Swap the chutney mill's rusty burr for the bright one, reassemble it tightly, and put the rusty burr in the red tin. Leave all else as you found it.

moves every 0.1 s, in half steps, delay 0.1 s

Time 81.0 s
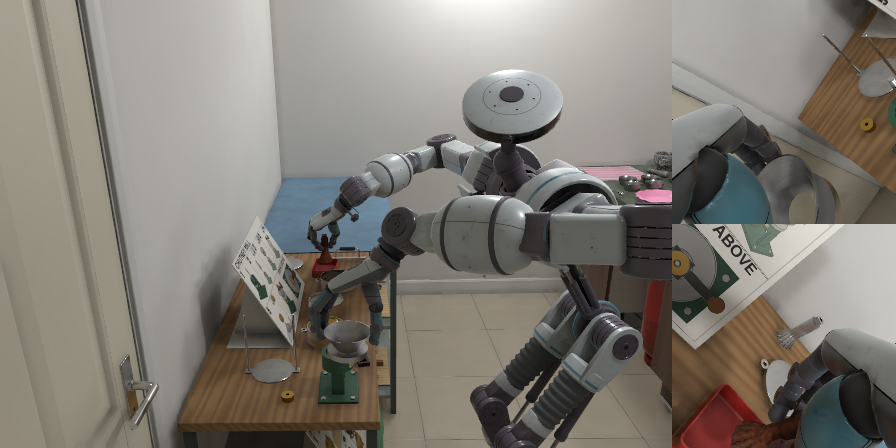C520 R486694744501594534400500503016t521539653i533574654m509577654e601621795 L505653518491595469596500472090t521496653i530386654m506386654e624582457

R499540498500500500500
R503526500
R502518499t500514496i499494498m500491496
R500510500t500505499i500498500m500497499
Rt501500500i500501500m500501500
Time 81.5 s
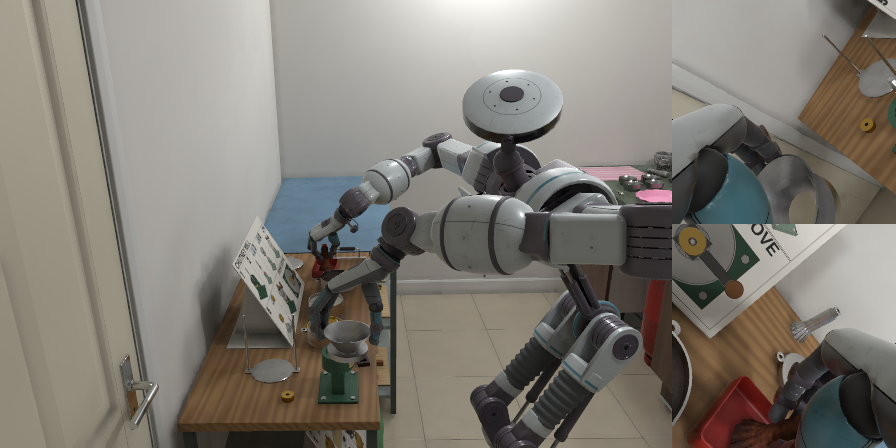C520 R485702744501594534400500504016t520538653i533573654m509577654e598620794 L505653518491595469596500472090t521496653i530386654m506386654e624582457

Rt501500500
Rt501500500i500502500m500501500
Rt501500500
Rt500498500i500504500m500503500
Rt501493500i500509500m500507500
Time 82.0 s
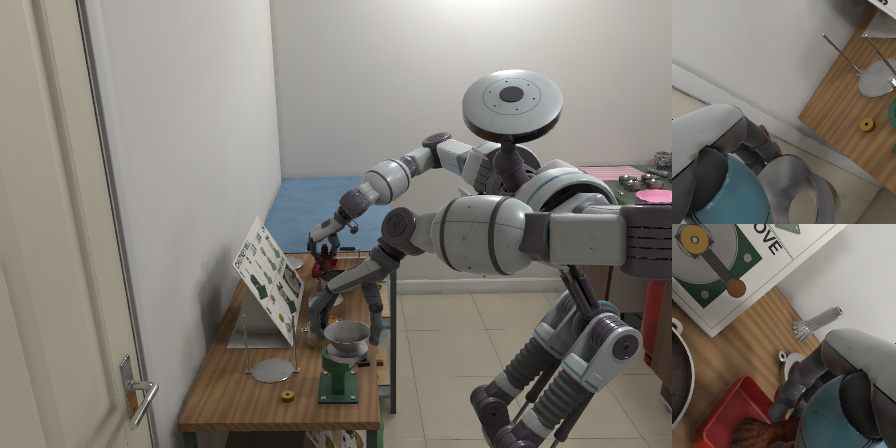C520 R485703744501594534400500503022t520536653i534576654m509580655e598620794 L505653518491595469596500472090t521496653i530386654m506386654e624583457

Rt501490499i500510500m500510499
Rt501494500m500506500
Ri500504500
hold
Rt500501500m500499500
hold
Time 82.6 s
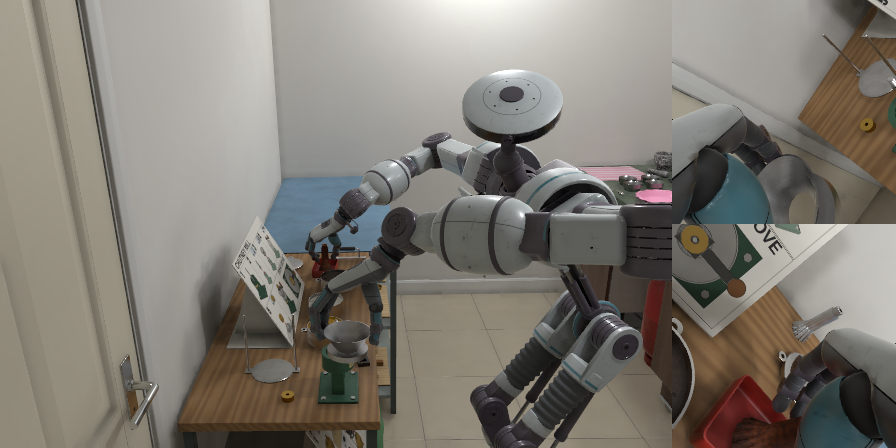C520 R485703744501594534400500503038t521529653i534587654m509587655e598620794 L505653518491595469596500472090t521496653i530386654m506386654e624583457

hold
R500488500
R500470500
R500442500
R500418500
R491402502
R481404502500494500500
